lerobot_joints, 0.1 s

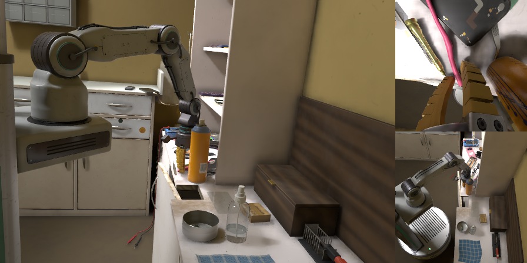R joints 7 74 80 27 6, 540 -54 9, 0 0 -100, -22 -97 0, 29. Torso joints 416. Camera -442 -773 456, 80 55 -24, 58 -81 8
{"j1.pos": 6.5, "j2.pos": 73.8, "j3.pos": 79.6, "j4.pos": 26.8, "j5.pos": 6.5, "grip.pos": 29, "t1.pos": 416.1}

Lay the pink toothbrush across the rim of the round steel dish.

{"j1.pos": 6.5, "j2.pos": 74.5, "j3.pos": 79.3, "j4.pos": 26.2, "j5.pos": 6.4, "grip.pos": 27, "t1.pos": 416.0}
